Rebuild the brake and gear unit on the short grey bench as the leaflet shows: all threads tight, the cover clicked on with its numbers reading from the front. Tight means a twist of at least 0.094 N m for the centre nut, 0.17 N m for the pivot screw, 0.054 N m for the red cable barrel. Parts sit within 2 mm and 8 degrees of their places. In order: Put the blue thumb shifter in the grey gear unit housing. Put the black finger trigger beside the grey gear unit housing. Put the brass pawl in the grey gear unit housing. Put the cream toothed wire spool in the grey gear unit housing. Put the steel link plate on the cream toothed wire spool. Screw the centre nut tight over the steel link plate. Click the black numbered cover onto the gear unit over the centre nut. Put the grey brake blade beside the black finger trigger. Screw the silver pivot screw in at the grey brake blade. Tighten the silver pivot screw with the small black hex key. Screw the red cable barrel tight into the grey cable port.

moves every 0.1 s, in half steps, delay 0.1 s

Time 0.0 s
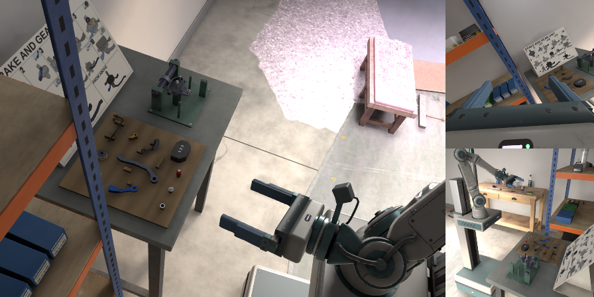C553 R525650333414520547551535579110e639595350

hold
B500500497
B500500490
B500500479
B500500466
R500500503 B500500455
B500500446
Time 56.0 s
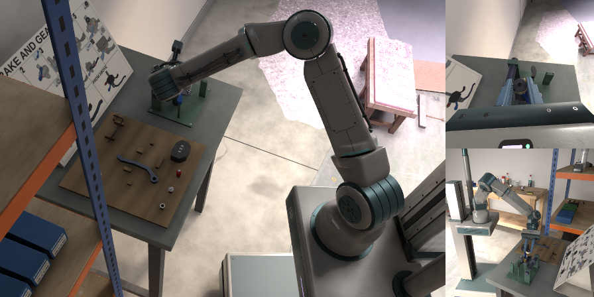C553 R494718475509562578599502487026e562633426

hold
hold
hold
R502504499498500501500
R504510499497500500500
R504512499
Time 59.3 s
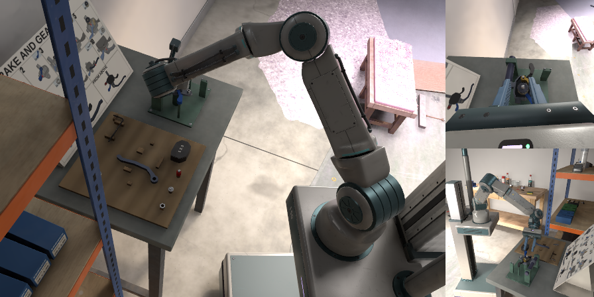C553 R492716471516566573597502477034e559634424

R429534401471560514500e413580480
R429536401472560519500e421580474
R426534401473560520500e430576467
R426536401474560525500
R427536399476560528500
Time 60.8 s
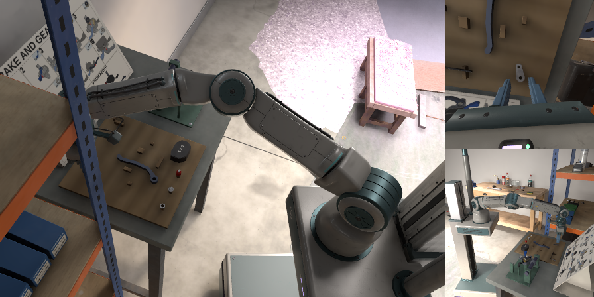C553 R441740403500600498488498401034e527664408

hold
hold
R499528506501500502500
R497552510501500504500
R499558508
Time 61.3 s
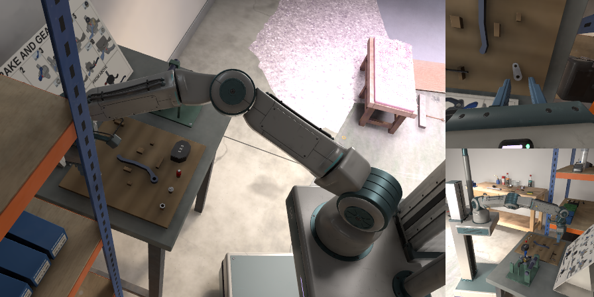C553 R440741403499600498486498401034e527664408

R500540503
R502520499
hold
hold
R502512499502500499503
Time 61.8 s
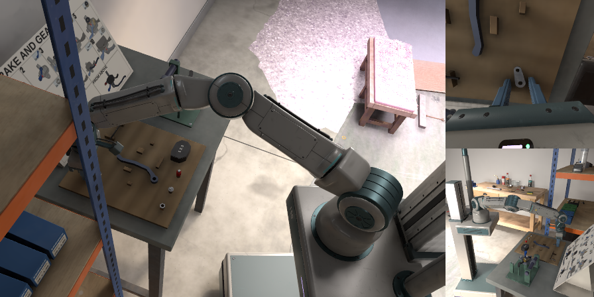C553 R440749404497600498486498401034e526668409

R502512499502500499503
R500502497500500500496
R500484497
R500464497502498499500e504484499
R501446492500498497500e498482494
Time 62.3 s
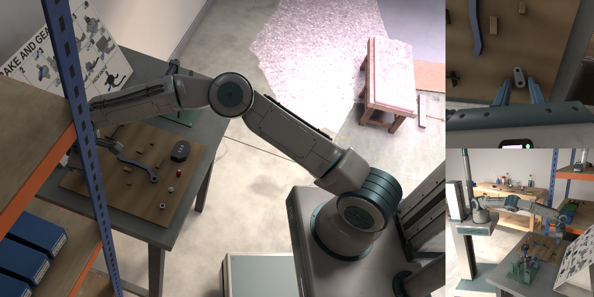C553 R440748404497600498486498401032e527667410

R500456490
R500478493500500497500
hold
R500498500
hold
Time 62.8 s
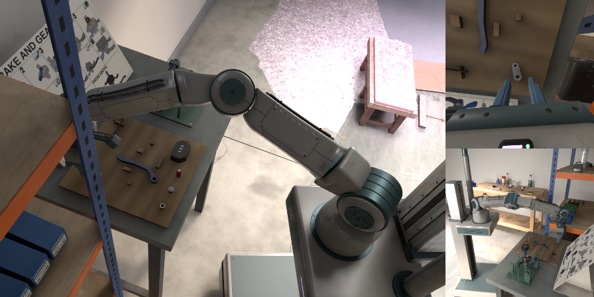C553 R440740402499600499487498401032e527664408

hold
hold
R501526504498502501500
R503548508497502502500
R503554508
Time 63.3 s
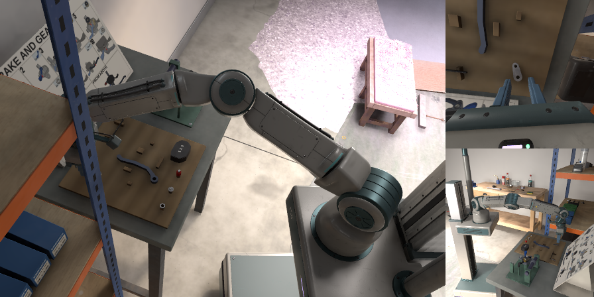C553 R441743403498600498486498401032e527664408

R501536504
R500516500
hold
hold
R502504499500500500468
R502500499
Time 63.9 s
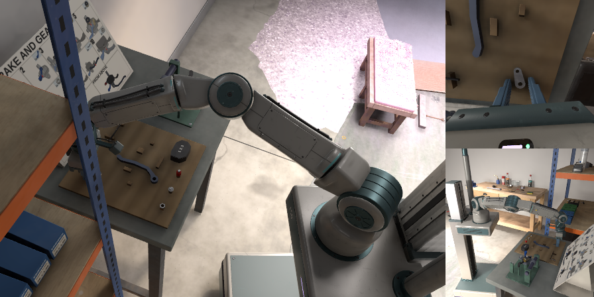C553 R441749404498600497486497401032e526668410

R500490497
R499476498
R500464500
R500462500
R500476500
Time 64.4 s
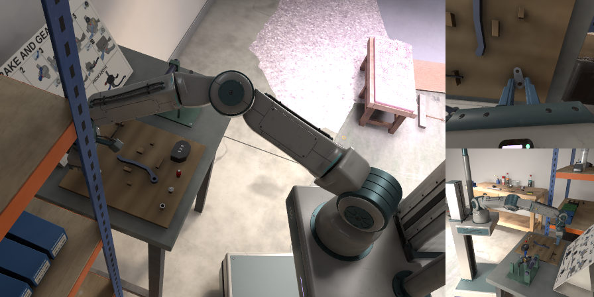C553 R441745403498600497486497401019e527666410

R500490500
hold
hold
R514494519500490500500
R531486542500478500500e527488540
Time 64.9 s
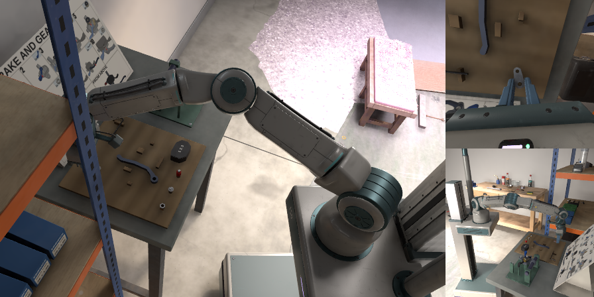C553 R441742404498600497486497401019e527664409

R551476572499464498500e551478559
R566470588500452497500e563474568
R575468597500446497500
R577466600502446499500
R577468600500446497500
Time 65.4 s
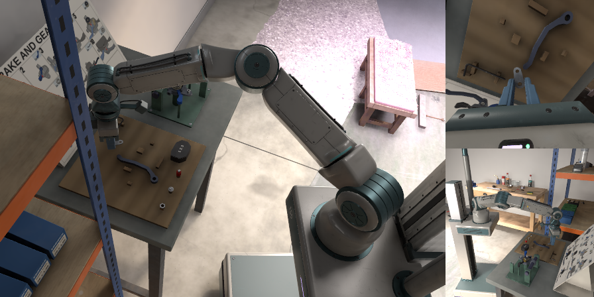C553 R456735423499600498523498403019e540658423

R573466598500446497500e572484553
R573468598499446498500
R573468598500446500500
R576466598500446500500
R575466597500446500500e572492536
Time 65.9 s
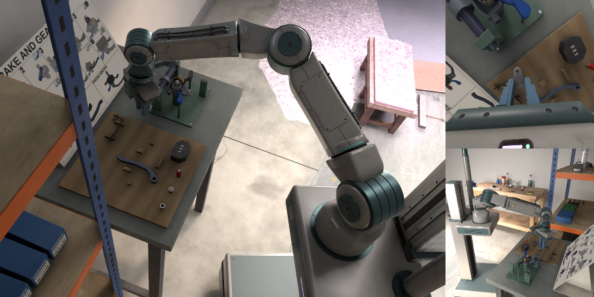C553 R476726450499600499568500427019e562652438

R573466598500446500500e569502536
R572470596500448500500
R563484585500452500500
R554500569500460500500
R531514542500476500500
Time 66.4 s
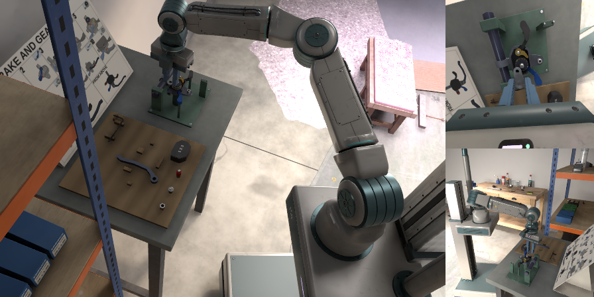C553 R492720471498600499591502459019e575653444

R512518516
R500514500
hold
hold
hold
R501500502
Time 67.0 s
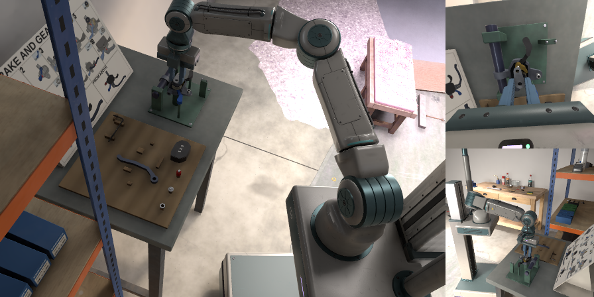C553 R495723475498600499594502465019e578654446

R505500504498500501500
R505502504
R501506502
R499508498
R499508498
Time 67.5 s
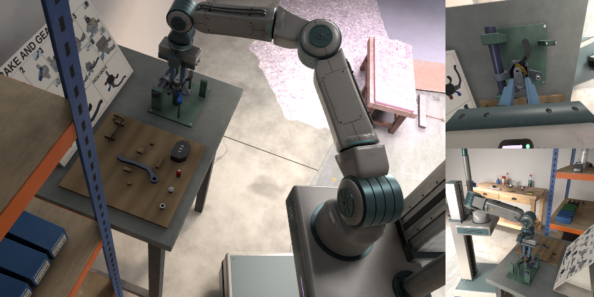C553 R495724475497600498594502465019e579655447

hold
hold
hold
R500506500
R500510500
R500510500
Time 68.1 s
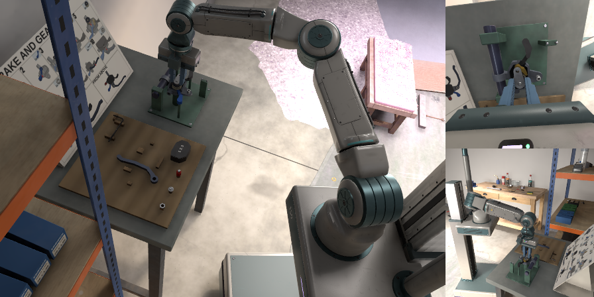C553 R495725475497600499594502465019e579655447

hold
hold
R500500500500500500514
R500500500500500500507
hold
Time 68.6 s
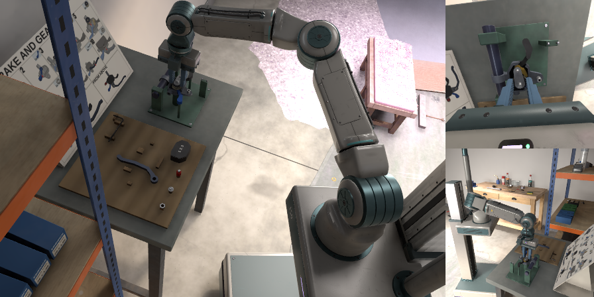C553 R495726475497600499594502465033e578656447

R500494500
R500486500
R500478500e506494498
R500472500e506494498
R499466498
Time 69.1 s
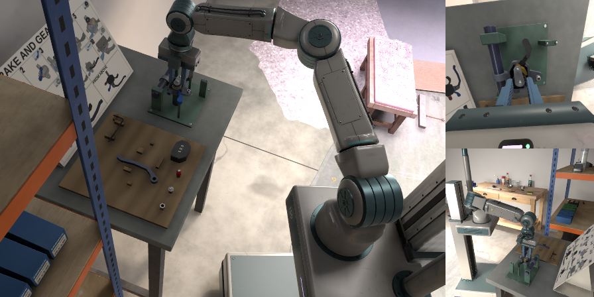C553 R495724475497600499594502465026e579655447

R500462490
R499476456500494500500
R500498420500488500500
R499516398500484500500e516478495
R500520393500482500500e512484496
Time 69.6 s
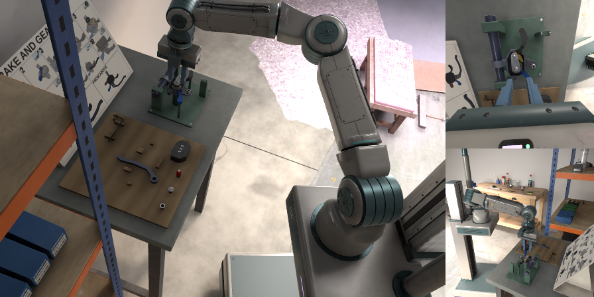C553 R495718467497600499595502469026e581650445

R499522391500482500500e504488495
R499522391500484500500e497486492
R499522391499484498500e491488492
R500522393499482498500e484488489
R500522393497482500500e479492488
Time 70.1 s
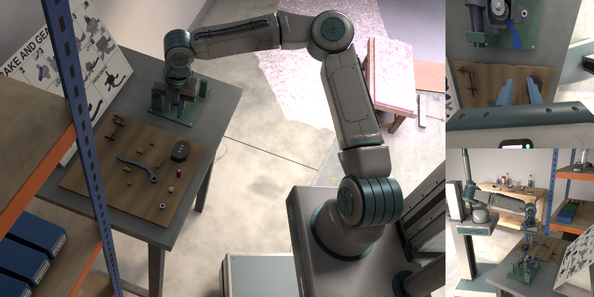C553 R495723440497600499599502483026e581646443

R497522392498484501500e473494488
R498522394500484500500e469494486
R497522392500482500500e462496483
R500522393499482498500e458498481
R500520393500484500500e454500479
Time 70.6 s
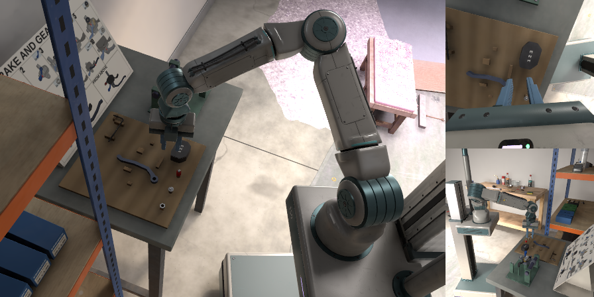C553 R494729413498600499600502498026e574644440

R498522394500484500500
R497522392500482500500
R498522394500482500500
R498520397500484500500e443506467
R500516413500488500500e450512473
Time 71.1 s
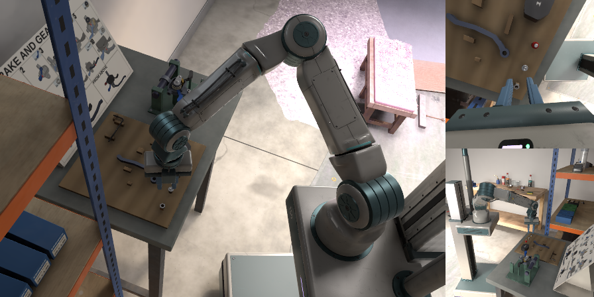C553 R493734386499600499599502513026e561643433

R499514436499490498500e462510479
R499506466e480504487
hold
hold
hold
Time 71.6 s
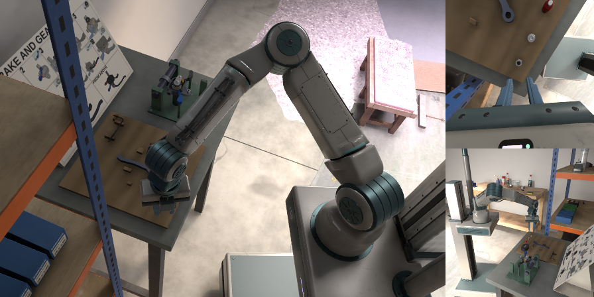C553 R493737372499600498598501520026e553645428

hold
R495518526498502501500
R490534547497504502500
R492542546497504502500
R496536521
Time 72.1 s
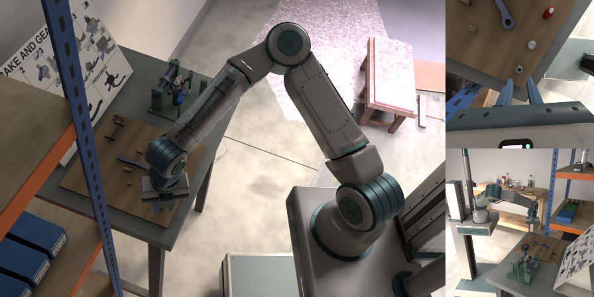C553 R492740376498600497598502519026e554647430

R500522503
R500508500
hold
hold
hold
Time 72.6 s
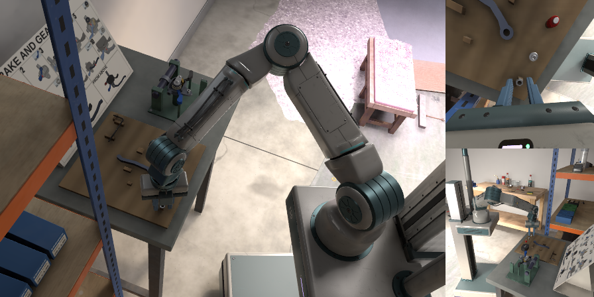C553 R492745379498600497598503518026e554650432

R500500500500500500474
hold
hold
hold
R500492500
R500478500e506494501
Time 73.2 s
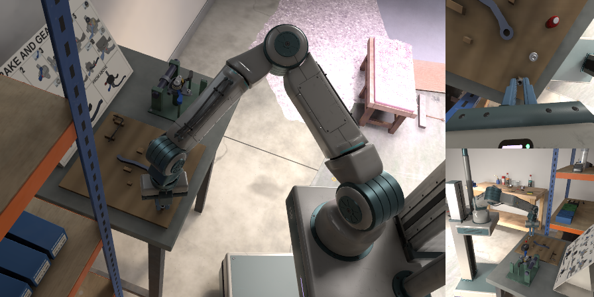C553 R492745379498600497598503518012e554650432

R500466500e510488500
R499462498e512484499
R500472500e509486498
R500484500
hold
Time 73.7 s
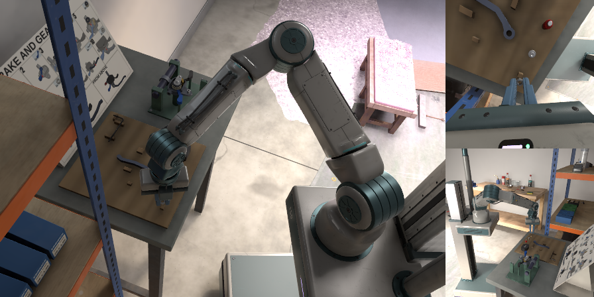C553 R492738379497600497598503518012e556647431

hold
hold
R500490520
R501476544500496500500
R502458576500492500500e549490526
R505448594502490499500e560490530
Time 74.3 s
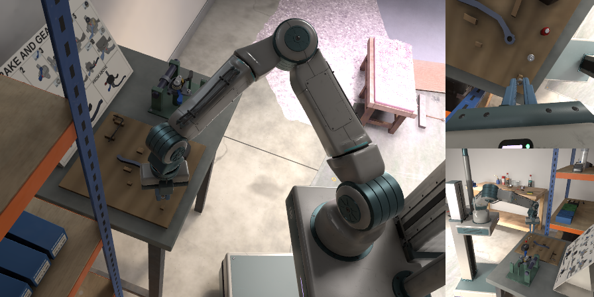C553 R492736383497600497598503519012e559645433

R503442605502490499500e562492529
R502442606502490499500e558492524
R501446609500490500500e554496522
R503452610500488500500e547500520
R503466615502488499500e540510520
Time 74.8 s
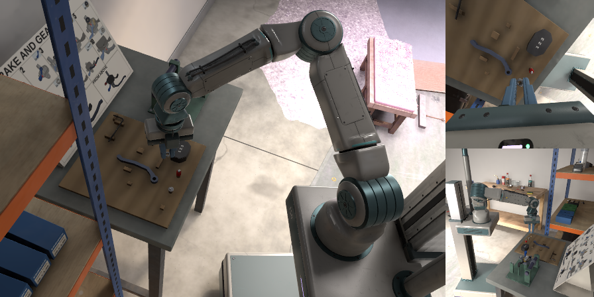C553 R493722409498600497596503528012e574644439

R503480618502488499500e530518520
R503494620502488499500e526524521
R504498622503488500500e520526520
R504500622503488500500e513528518
R503500620501486502500e504528515
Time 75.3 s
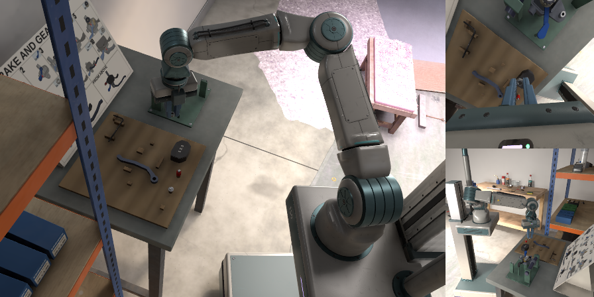C553 R494717439498600498592503538012e581648445

R503500620500486500500e498528511
R501502619502488499500e490534510
R502512603503490500500
R501524582503492500500
R500526547
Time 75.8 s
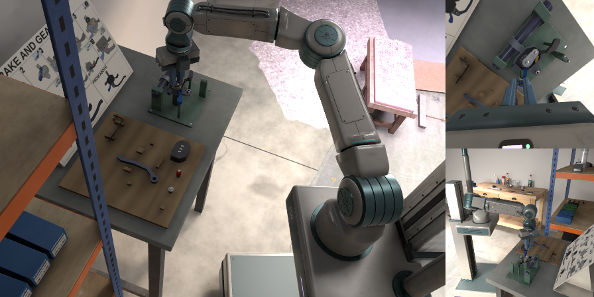C553 R495718468498600498588503548012e581656448

R498522517
R499514498
R500506497
hold
hold
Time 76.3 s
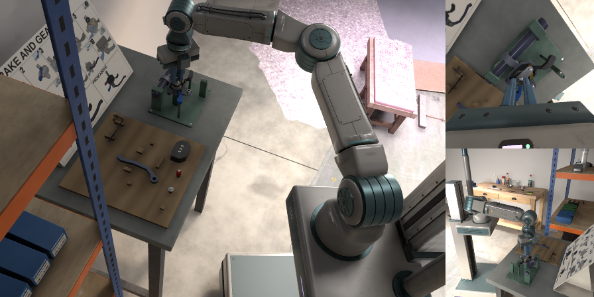C553 R495722474498600499587502549012e579659448

hold
R503500500
R504500502
R504502502
R500506500
R500508500
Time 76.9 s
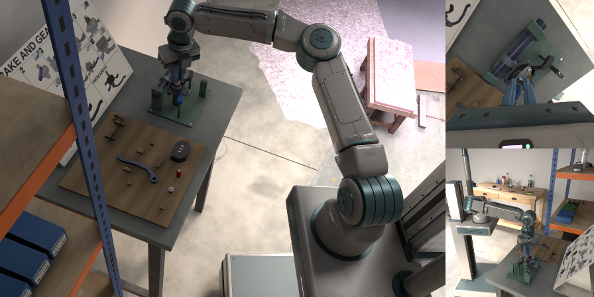C553 R495723475497600499587503549012e580659449

R500508500
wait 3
R500502503
hold
R498502501
hold
R497502500
hold
hold
R499502498
